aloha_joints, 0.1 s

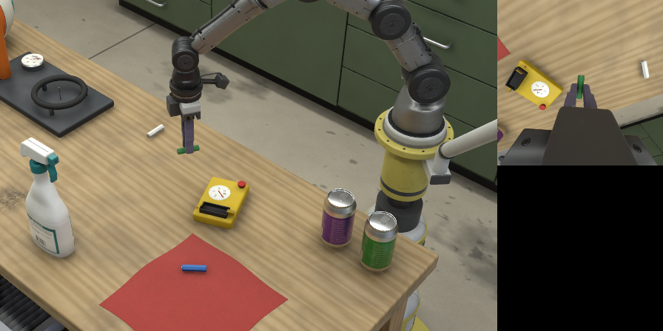R joints 0 34 21 76 0 49 -14, 508 -4 89, 0 0 -100, 24 -97 0, 12. Camera 517 1389 1235, -8 -75 -65, -100 8 2
[0.007, 0.588, 0.367, 1.332, -0.003, 0.854, -0.252, 0.15]

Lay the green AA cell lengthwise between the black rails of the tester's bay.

[-0.071, 0.552, 0.386, 1.374, 0.002, 0.830, -0.019, 0.00]
